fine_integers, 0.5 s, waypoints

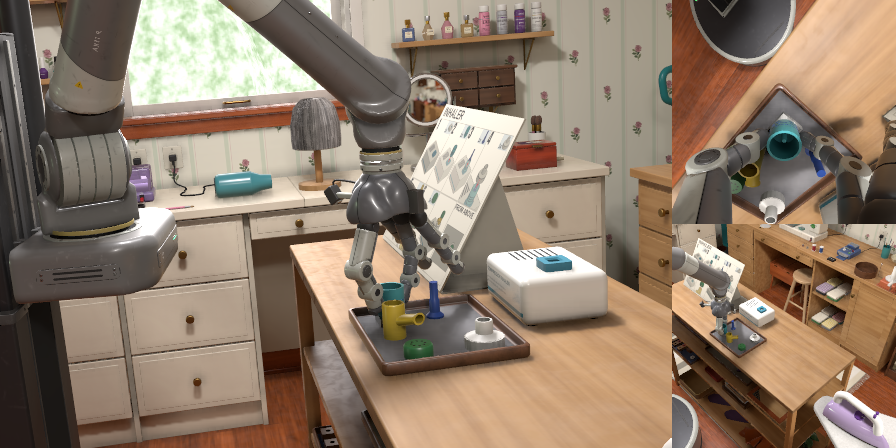R 496 -129 49, 0 0 -100, 71 71 -1, 38, tips 0 -32 176, 30 125 156, 0 30 178, -30 125 156. Base. Camera 396 -1305 399, 3 98 -20, 100 -4 -8
49635,-12929,4938,-11972,-29017,71,3814,0,-3169,17607,3034,12499,15650,0,2975,17820,-3034,12500,15648,0,0,0

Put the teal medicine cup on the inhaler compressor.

54138,-13279,11621,-12117,-28984,-61,1943,0,-560,16561,3034,11207,16670,0,-1068,15987,-3034,11209,16668,16,0,-1
